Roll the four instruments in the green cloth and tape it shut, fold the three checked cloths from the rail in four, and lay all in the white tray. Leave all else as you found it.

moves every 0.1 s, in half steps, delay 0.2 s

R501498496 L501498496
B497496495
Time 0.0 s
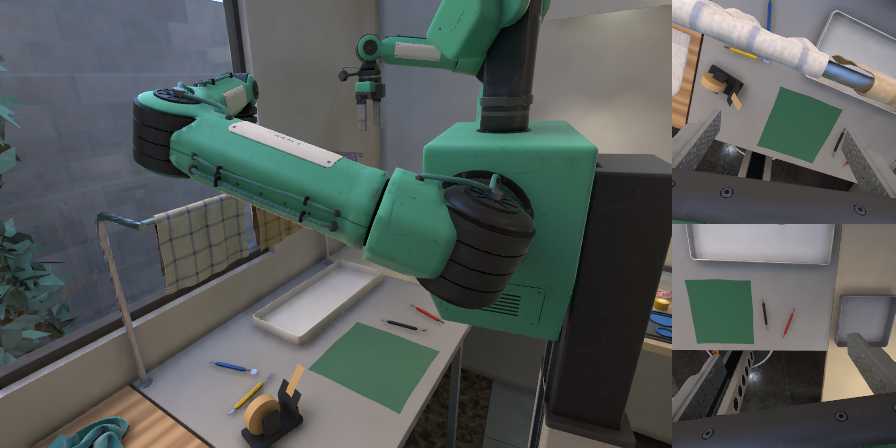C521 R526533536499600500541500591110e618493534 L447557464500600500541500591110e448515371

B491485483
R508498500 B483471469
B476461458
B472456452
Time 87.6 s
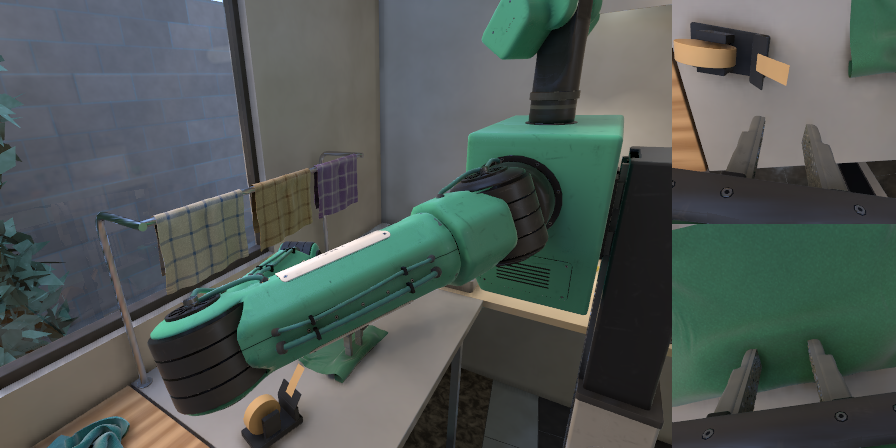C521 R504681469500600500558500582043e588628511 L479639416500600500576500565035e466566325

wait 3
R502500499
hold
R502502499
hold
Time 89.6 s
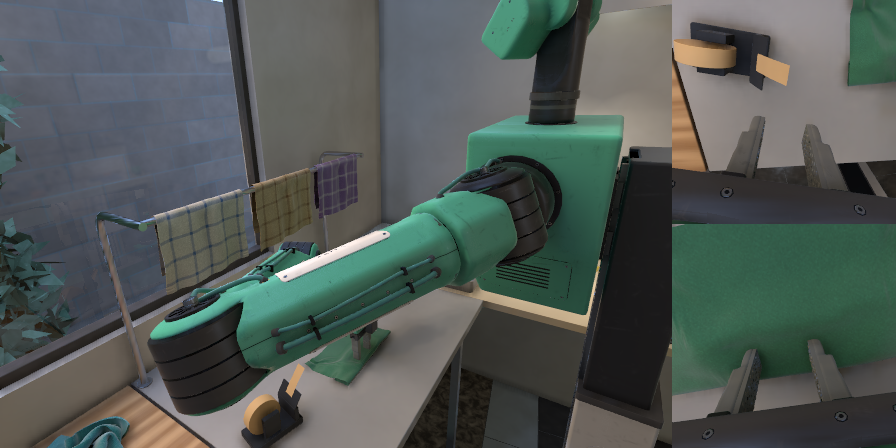C521 R510682465500600500558500582043e592630511 L479639416500600500576500565035e466566325

R518502490
R517502493
R517502493
R516502491
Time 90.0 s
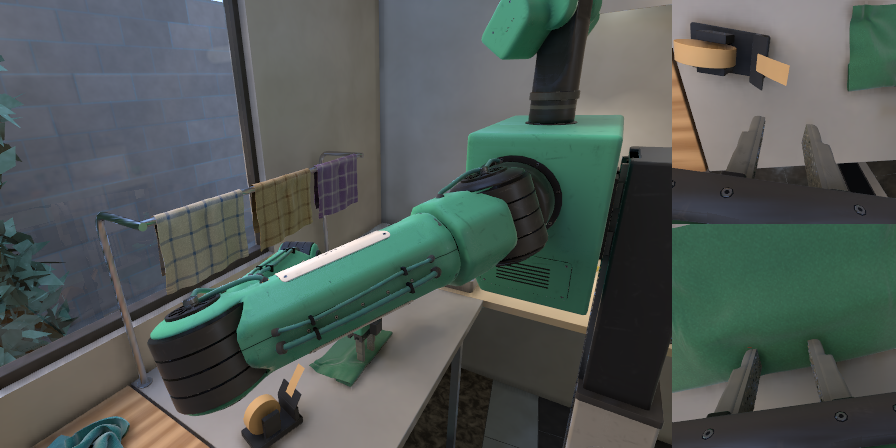C521 R513682463500600500558500582043e594631510 L479639416500600500576500565035e466566325

R516502491
R516502491
R516502491
R513502494
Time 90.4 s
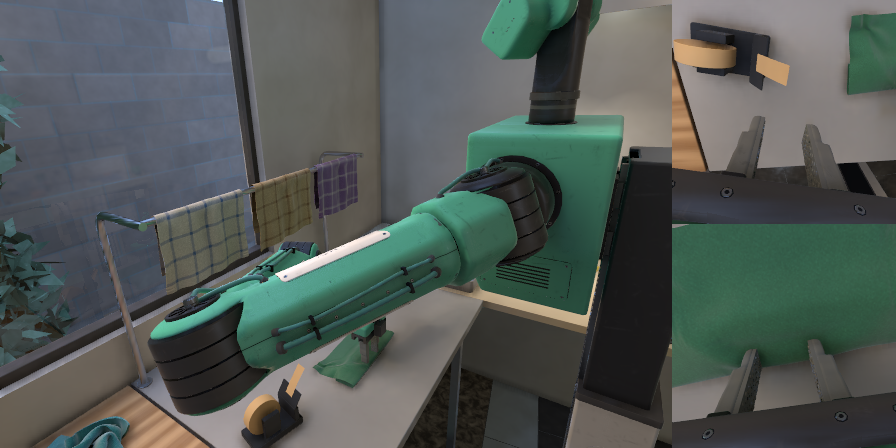C521 R515682461500600500558500582043e595632510 L479639416500600500576500565035e466566325

hold
hold
hold
R502494501
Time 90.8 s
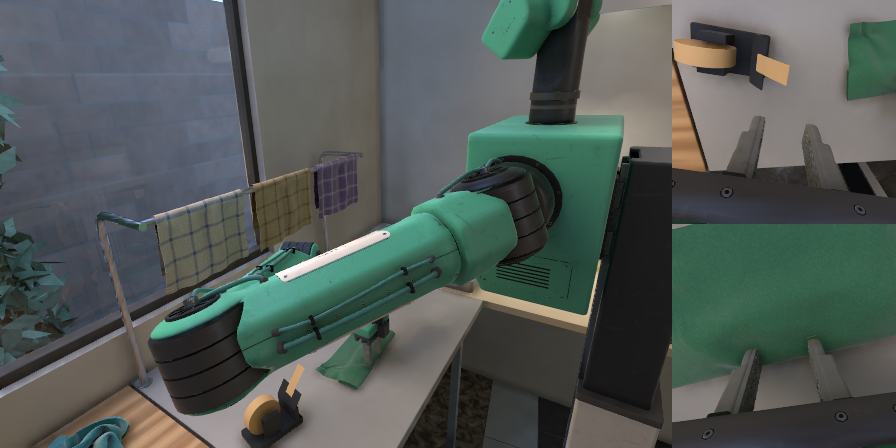C521 R517682460500600500558500582043e596633510 L479639416500600500576500565035e466566325

R502486501
R499474504
R495466510
R485470519
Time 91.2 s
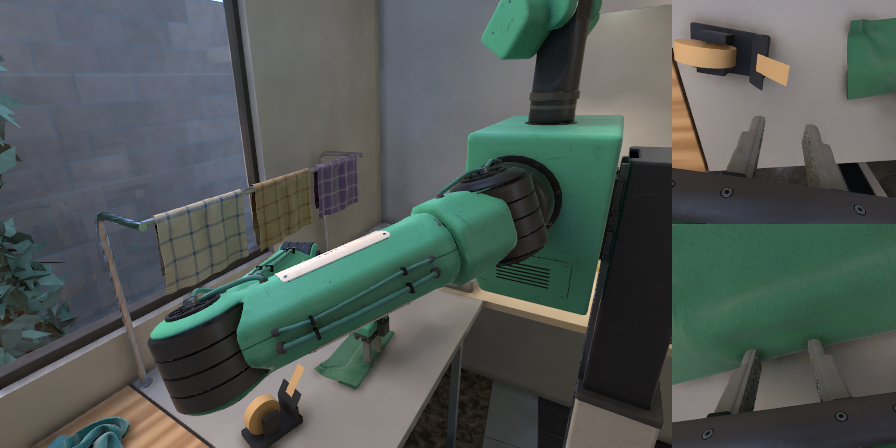C521 R517680460500600500558500582043e596633510 L479639416500600500576500565035e466566325

R478480525
R481486520
R488490514
hold
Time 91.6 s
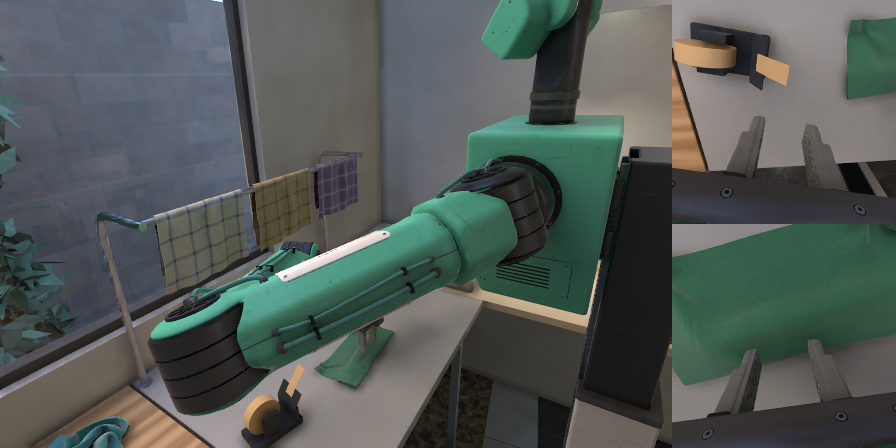C521 R514675463500600500558500582043e594631512 L479639416500600500576500565035e466566325

hold
hold
R502506499
R500514500
R499524498500496500500
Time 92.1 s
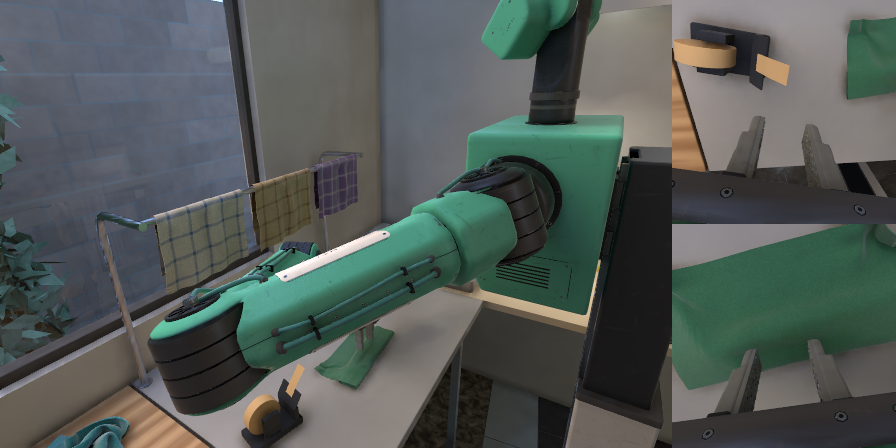C521 R512674465500600500558500582043e592630512 L479639416500600500576500565035e466566325

R501530496
R501526498500496500500
R502516499
R502508499
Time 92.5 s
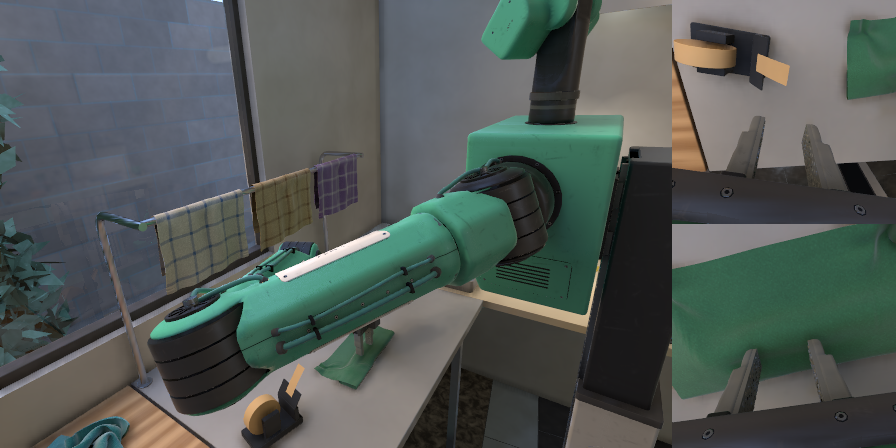C521 R512679465500600500556500583043e593631511 L479639416500600500576500565035e466566325

R502502499
hold
hold
hold
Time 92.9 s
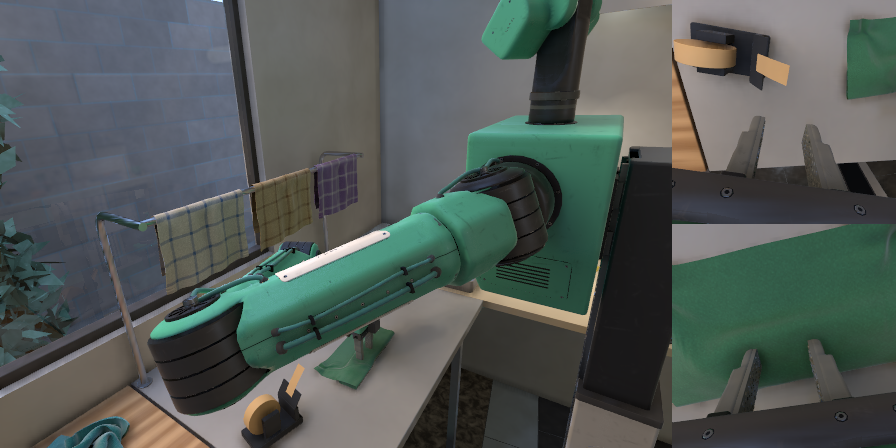C521 R511681465500600500556500583043e593631511 L479639416500600500576500565035e466566325

hold
R502502501
hold
R506500498
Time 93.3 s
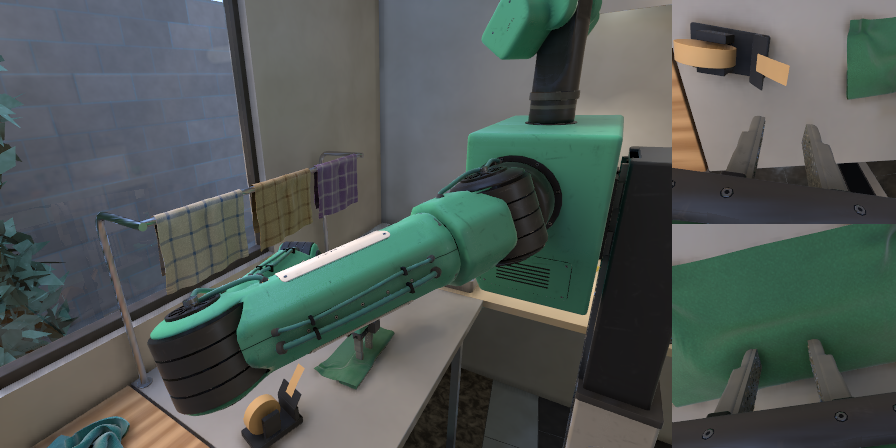C521 R511681465500600500556500583043e593631511 L479639416500600500576500565035e466566325

R511500495
R516500491
R516500491
R516502491
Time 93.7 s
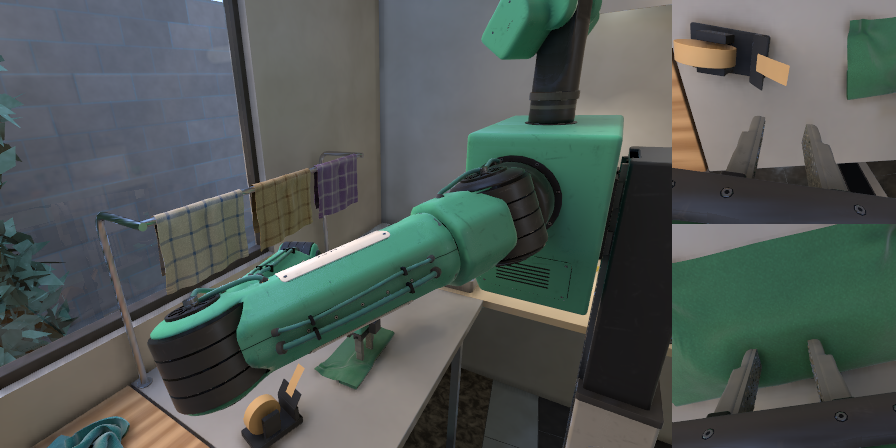C521 R512682464500600500556500583043e593631510 L479639416500600500576500565035e466566325

R516502491
R518500490
R518502490
R517502493
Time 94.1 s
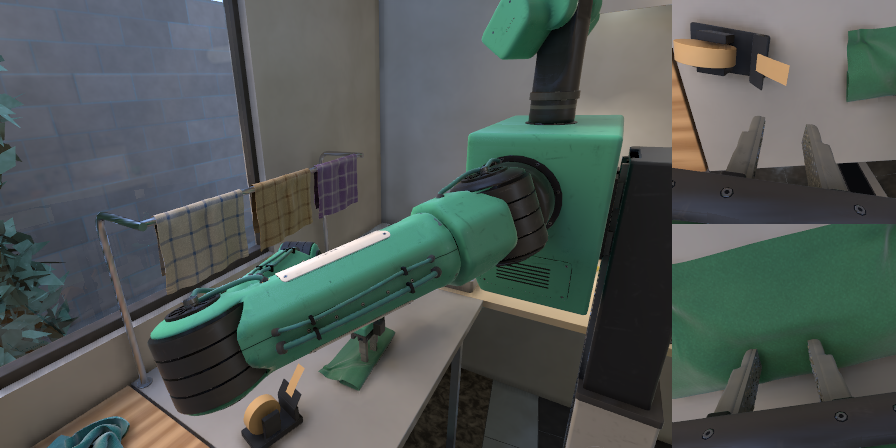C521 R515682462500600500556500583043e595632510 L479639416500600500576500565035e466566325

R517502493
R517502493
R517500493
R518502490
